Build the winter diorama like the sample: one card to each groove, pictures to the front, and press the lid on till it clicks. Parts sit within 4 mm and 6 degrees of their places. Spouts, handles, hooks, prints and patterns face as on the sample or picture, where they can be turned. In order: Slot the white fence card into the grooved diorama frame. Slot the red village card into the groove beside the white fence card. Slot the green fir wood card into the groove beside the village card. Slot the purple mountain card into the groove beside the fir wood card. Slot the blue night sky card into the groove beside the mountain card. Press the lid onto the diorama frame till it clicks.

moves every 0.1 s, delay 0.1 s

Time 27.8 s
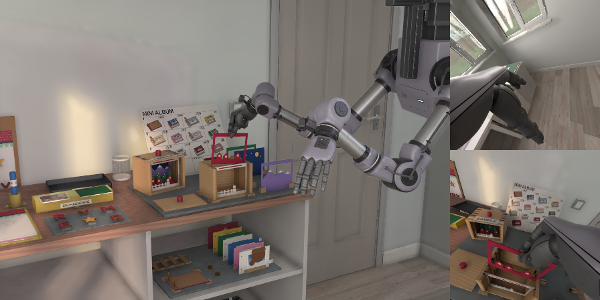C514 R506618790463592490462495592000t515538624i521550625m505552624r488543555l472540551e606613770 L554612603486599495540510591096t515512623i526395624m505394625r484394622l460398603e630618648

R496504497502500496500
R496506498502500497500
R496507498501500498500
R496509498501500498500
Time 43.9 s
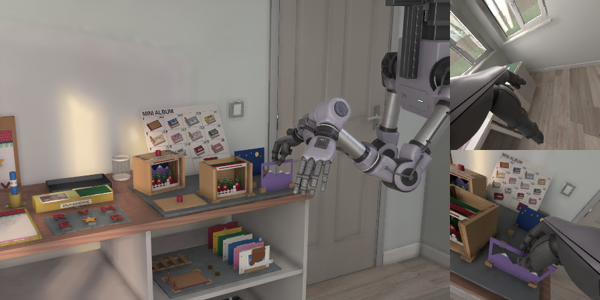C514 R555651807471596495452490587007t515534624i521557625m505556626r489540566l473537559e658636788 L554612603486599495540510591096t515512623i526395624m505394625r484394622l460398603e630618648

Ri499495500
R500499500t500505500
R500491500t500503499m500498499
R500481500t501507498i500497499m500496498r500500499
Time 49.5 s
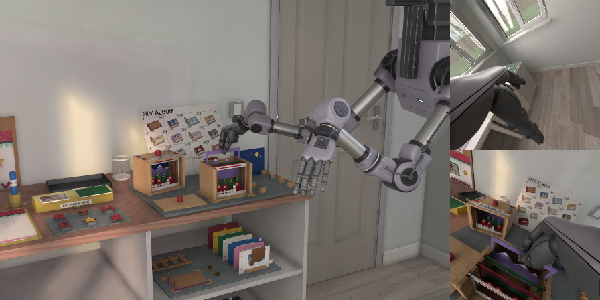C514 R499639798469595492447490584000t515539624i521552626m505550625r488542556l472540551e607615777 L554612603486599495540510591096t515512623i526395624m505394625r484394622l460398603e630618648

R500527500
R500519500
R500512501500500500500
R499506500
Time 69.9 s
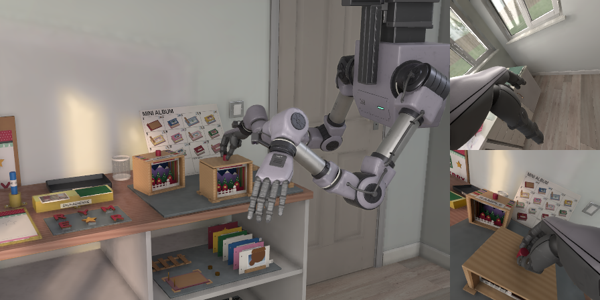C514 R501640793472596496451490587014t515533624i522562625m505562625r488543556l472540550e603622793 L521612560487599494532510594096t515512623i526395624m505394625r484394622l460398603e594618612

R500502500
R501504499
R502506499
R502509499
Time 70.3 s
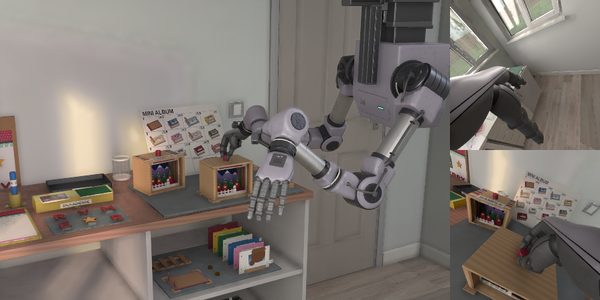C514 R501641793472596496451489587014t515533624i522562625m505562625r488543556l472540550e604623792 L521611560487599494532510594096t515512623i526395624m505394625r484394622l460398603e594618612

R502511499
R503513498
R503516498
R504517498
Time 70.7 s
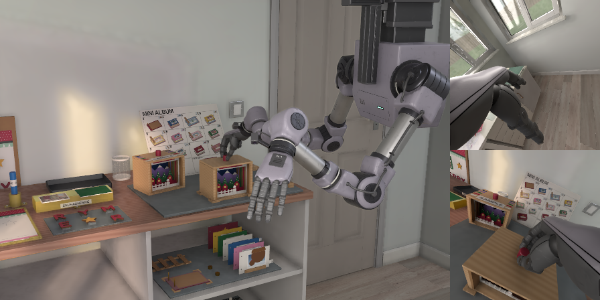C514 R501641792471596496451488587013t515534623i522562625m505562624r488543556l472540550e605623791 L521612560486599494532510594096t515512623i526395624m505394625r484394622l460398603e594618612

R504517498
hold
hold
R504514499t502519493i499489496m500489496
R504511499t501506498i500496499m500496499
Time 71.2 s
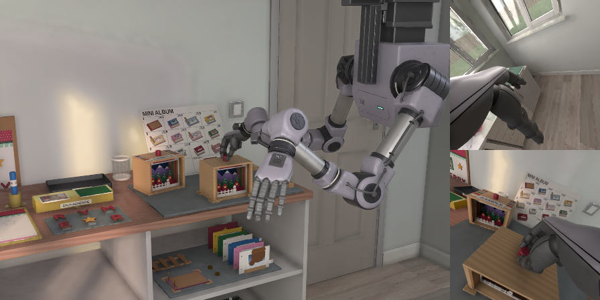C514 R501642792470595497451488586013t515535623i522563625m505563624r488543556l472540550e605623791 L521612560486599494532510594096t515512623i526395624m505394625r484394622l460398603e594618612

R503509499t500499500i500499500m500499500
R503505499i500499500m500500499
R502495499t499499500i500499500m500500499
R502486499t499499500i500499499m500500499
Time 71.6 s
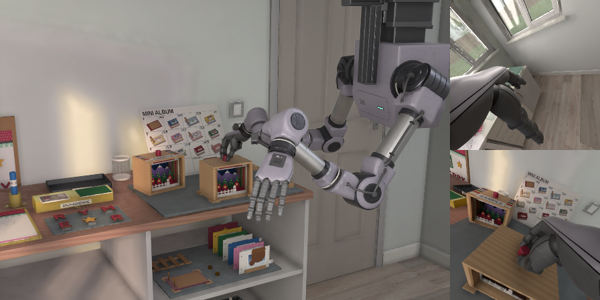C514 R502642792472596496451489587017t516533623i522566626m505565624r488543556l472540550e605623792 L521612560487599494532510594096t515512623i526395624m505394625r484394622l460398603e594618612

R502476498t499497500i500501499m500502500
R505469496t500492501i500505499m500507501r500499503l500499503
R512467492t500488501i501509500m500511501r500498506l500499504
R518467488t500486501i501510500m500512501r500497507l500499505
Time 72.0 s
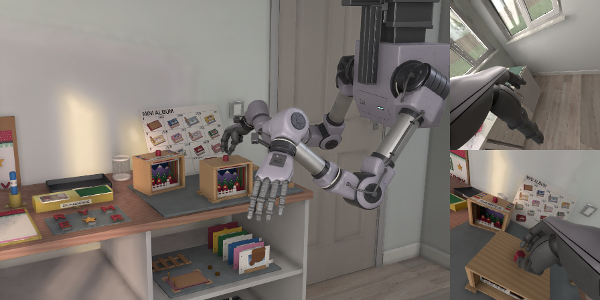C514 R504632791472596496451489587027t515528624i522569625m505570625r488542558l472539552e602620796 L521611560487599494532510594096t515512623i526395624m505394625r484394622l460398603e594618612

R517475488t500489500i501508500r500499506l500499505
R512483491t500493500r500500504l500499504
R506491495m500501500l500499503
hold
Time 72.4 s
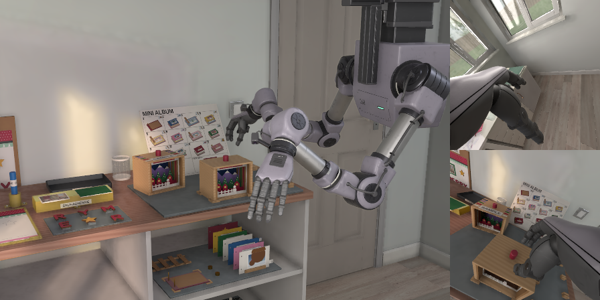C514 R510622787472596496451490587049t515515624i523579625m505580625r489540565l473538558e601619796 L521611560487599494532510594096t515512623i526395624m505394625r484394622l460398603e594618612

Rr500500501
Rl500500501
hold
hold
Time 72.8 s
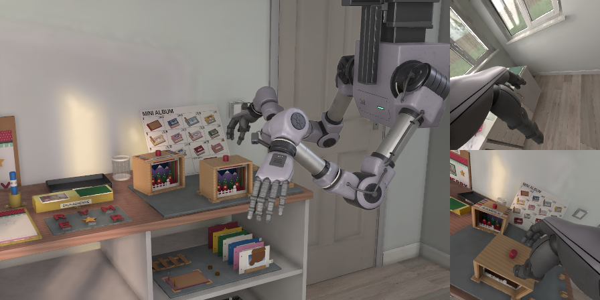C514 R510622786472596496451490587050t515514624i523579625m505580625r489540566l473538559e601619796 L521611560487599494532510594096t515512623i526395624m505394625r484394622l460398603e594618612

hold
hold
hold
hold
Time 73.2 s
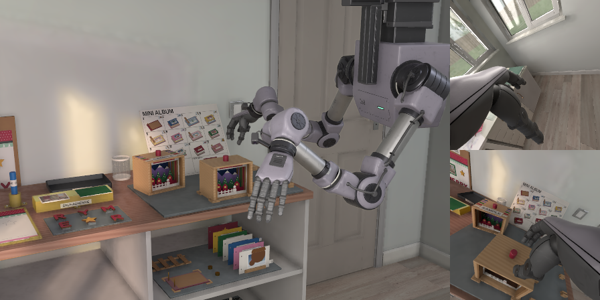C514 R510622786472596496451490587050t515514624i523579625m505580625r489540566l473538560e601619796 L521611560487599494532510594096t515512623i526395624m505394625r484394622l460398603e594618612

hold
hold
hold
hold
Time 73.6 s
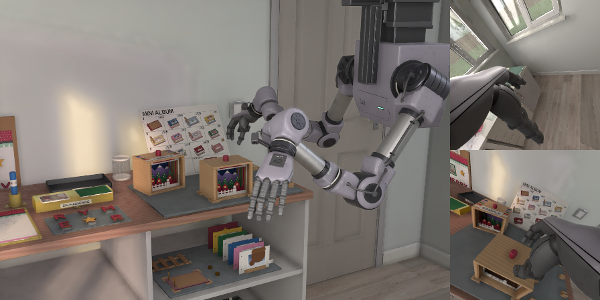C514 R510622786472596496451490587050t515514624i523579625m505580625r489540566l473538560e601619796 L521611560487599494532510594096t515512623i526395624m505394625r484394622l460398603e594618612

done
